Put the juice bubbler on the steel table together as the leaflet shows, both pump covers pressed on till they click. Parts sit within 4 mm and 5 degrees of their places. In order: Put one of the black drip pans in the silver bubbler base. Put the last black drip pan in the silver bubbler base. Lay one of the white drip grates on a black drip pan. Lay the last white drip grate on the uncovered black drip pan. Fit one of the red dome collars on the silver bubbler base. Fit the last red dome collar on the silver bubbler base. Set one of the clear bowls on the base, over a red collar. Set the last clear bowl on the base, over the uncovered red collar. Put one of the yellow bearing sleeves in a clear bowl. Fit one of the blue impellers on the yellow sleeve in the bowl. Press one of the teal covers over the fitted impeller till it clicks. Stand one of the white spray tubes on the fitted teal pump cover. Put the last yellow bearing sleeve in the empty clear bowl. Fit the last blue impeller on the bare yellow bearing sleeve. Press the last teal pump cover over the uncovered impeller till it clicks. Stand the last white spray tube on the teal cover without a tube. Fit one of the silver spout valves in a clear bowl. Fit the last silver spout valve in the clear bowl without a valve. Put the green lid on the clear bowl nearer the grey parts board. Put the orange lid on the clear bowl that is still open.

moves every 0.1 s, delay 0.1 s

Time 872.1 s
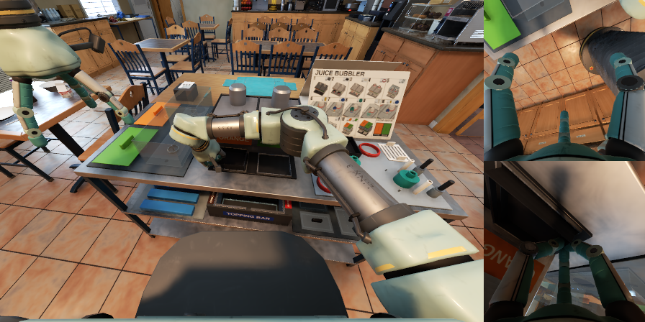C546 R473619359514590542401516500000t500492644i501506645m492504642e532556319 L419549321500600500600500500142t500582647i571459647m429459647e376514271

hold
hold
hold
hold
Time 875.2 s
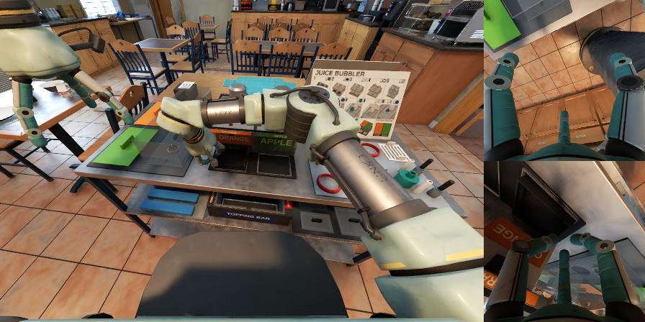C546 R473604352513590542401516497023t500480647i517510647m483510647e533546318 L419549321500600500600500500142t500582647i571459647m429459647e376514271

R556488483498483502500
R563494485498481501500
R565495485498480502500
R564495484498481501500
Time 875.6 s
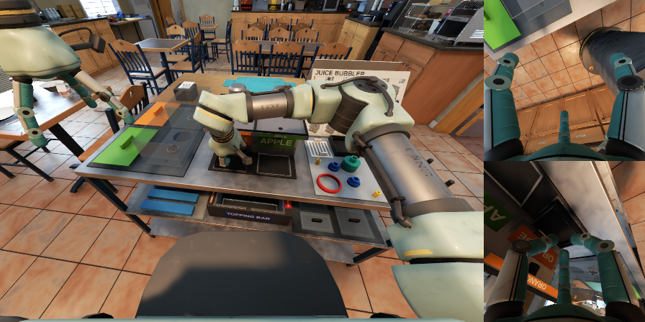C546 R491600346503591542404514477023t500480646i517510647m483510647e556542320 L419549321500600500600500500142t500582647i571459647m429459647e375514271

R564495484498481502500
R563496485498481501500
R564496485498481501500
R564496486498480501500
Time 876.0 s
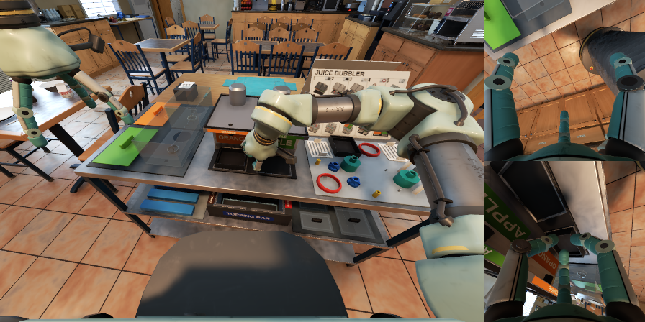C546 R513599341491591540412511454023t500480646i517510647m483510647e585544314 L419549321500600500600500500142t500582647i571459647m429459647e375514271

R564496487498480502500
R564495492497480502500
R564495498497479502500
R562495508498479502500
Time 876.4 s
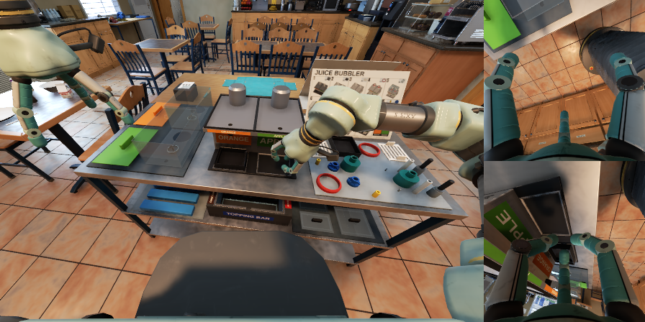C546 R535598337480592533425508434023t500480646i517510647m483510647e612548299 L419549321500600500600500500142t500582647i571459647m429459647e375514271

R560496517498478502500
R556496528498478501500
R552495537498478501500
R546495543499479501500
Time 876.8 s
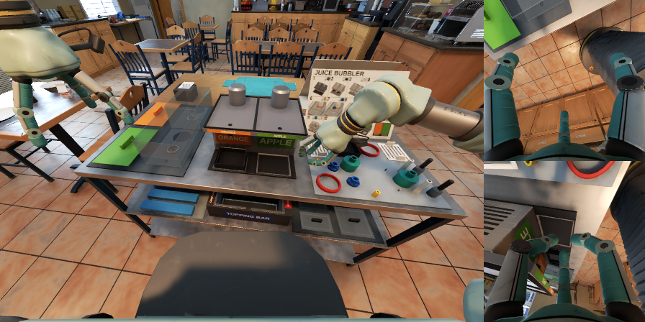C546 R556596344470592524446504416023t500480646i517510647m483509647e626550284 L419549321500600500600500500142t500582647i571459647m429459647e375514272

R543495547499480502500
R539496546499481501500
R537496545499482501500
R532497539500484501500
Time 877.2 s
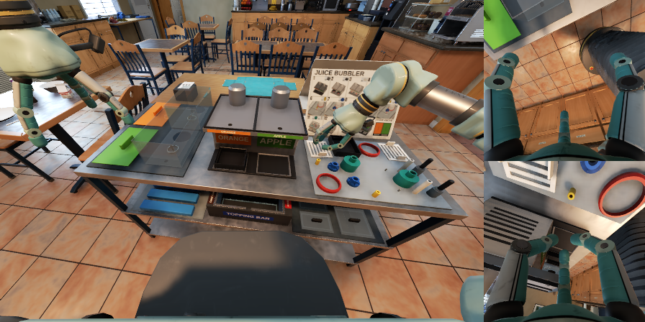C546 R571595360463592513467501405023t500480646i517510647m483509647e624550287 L419549321500600500600500500142t500582647i571459647m429459647e375514271

R528496534500486501500
R522497526500489500500
R516496519500492500500
R509498510
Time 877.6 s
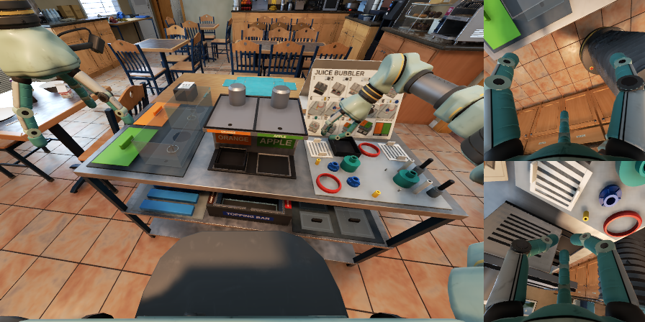C546 R581594371460591506484499401023t500480646i517510647m483509647e614547297 L419549321500600500600500500142t500582647i571459647m429459647e375514271

hold
R501499499
hold
hold
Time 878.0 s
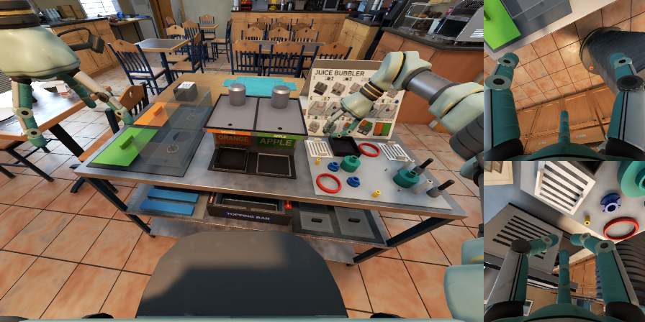C546 R583594373460591505486499401023t500480646i517510647m483510647e611546300 L419549321500600500600500500142t500582647i571459647m429459647e375514271

hold
hold
R499499499
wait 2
B500496500
B498485500
B496468501
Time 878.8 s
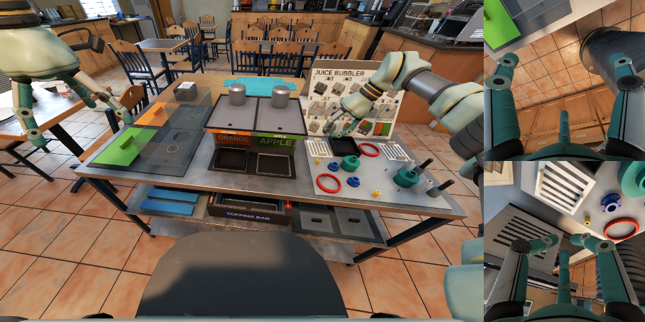C546 R583594373460591505486499401023t500480646i517510647m483510647e611547300 L419549321500600500600500500142t500582647i571459647m429459647e375514271

B495453501
B494444501
B493441501
B493445501
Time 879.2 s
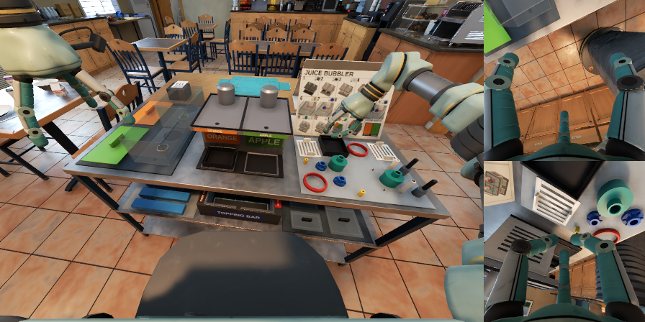C546 R584594373460591505486500401023t500480646i517510647m483510647e612547299 L420549321500600500600500500142t500582647i571459647m429459647e376514272

B495455501
R494497499 B497470501
hold
hold
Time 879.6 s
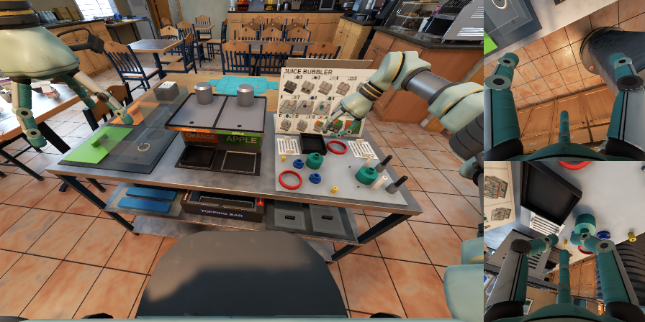C546 R582595374459591505486499401023t500480646i517510647m483510647e609546300 L418549321499600500600501500142t500582647i571459647m429459647e372514271

hold
hold
hold
hold
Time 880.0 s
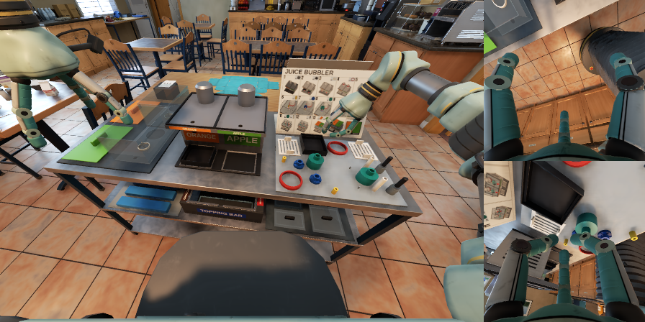C546 R583594373460592505486500401023t500480646i517510647m483510647e612546300 L419550321501600500600499500142t500582647i571459647m429459647e376514271

hold
hold
hold
hold
